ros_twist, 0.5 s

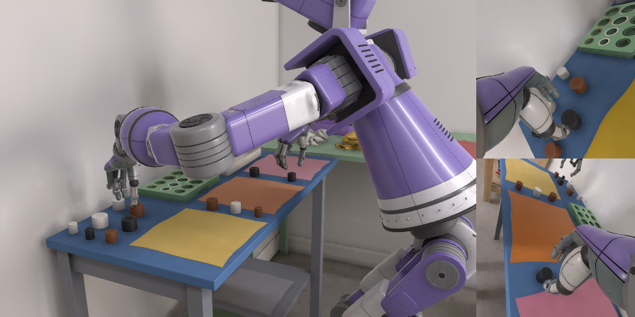R 337 -232 61, 0 0 -100, 57 82 0, 42, tips 15 18 124, 24 75 125, 6 76 125, -10 40 66. L 553 302 87, 0 0 -100, -93 37 0, 55, tips 15 -12 124, 24 -82 125, 6 -82 125, -10 -40 66. Base. Camera -226 1071 484, 49 -83 -27, -86 -50 -2

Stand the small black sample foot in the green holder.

right_twist: {linear: {x: 0.000, y: -0.001, z: -0.054}, angular: {x: 0.00, y: 0.00, z: 0.00}}
right_gripper: {position: 0.043}
right_thumb: {thumb_x: 0.000, thumb_y: 0.000, thumb_z: 0.000}
right_index: {index_x: 0.000, index_y: 0.000, index_z: 0.000}
right_middle: {middle_x: 0.000, middle_y: 0.000, middle_z: 0.000}
right_ring: {ring_x: 0.000, ring_y: 0.000, ring_z: 0.000}
left_twist: {linear: {x: 0.000, y: 0.000, z: 0.000}, angular: {x: 0.00, y: 0.00, z: 0.00}}
left_gripper: {position: 0.055}
left_thumb: {thumb_x: 0.000, thumb_y: 0.000, thumb_z: 0.000}
left_index: {index_x: 0.000, index_y: 0.000, index_z: 0.000}
left_middle: {middle_x: 0.000, middle_y: 0.000, middle_z: 0.000}
left_ring: {ring_x: 0.000, ring_y: 0.000, ring_z: 0.000}
cmd_vel: {linear: {x: 0.000, y: 0.000}, angular: {z: 0.000}}
